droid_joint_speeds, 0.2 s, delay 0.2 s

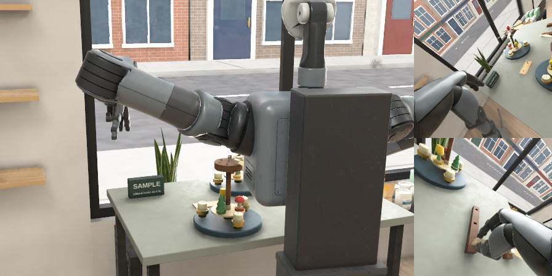R joints 47 80 -80 124 24 -56 94, 531 -239 54, 0 3 -100, 98 -18 0, 0, tips 16 34 123, 24 56 125, 6 44 66, -13 41 58. L joints 69 130 -68 126 118 -47 -4, 458 439 312, 0 -1 -100, -96 27 0, 96, tips 17 10 123, 29 -103 124, 6 -103 124, -13 -40 66. Torso joints 677. Base. Camera -1096 447 670, 96 -17 -24, -17 -98 1

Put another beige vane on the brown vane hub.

[0.62, 0.12, -0.06, 0.34, 0.65, 0.24, -0.84, 1.00, 0.000, 0.000, 0.000, 0.000, 0.000, 0.000, 0.000, 0.000, 0.000, 0.000, 0.000, 0.000, 0.01, 0.00, 0.01, -0.01, 0.01, -0.02, 0.00, 0.00, 0.000, 0.000, 0.000, 0.000, 0.000, 0.000, 0.000, 0.000, 0.000, 0.000, 0.000, 0.000, -0.008, 0.000, 0.000, 0.00]
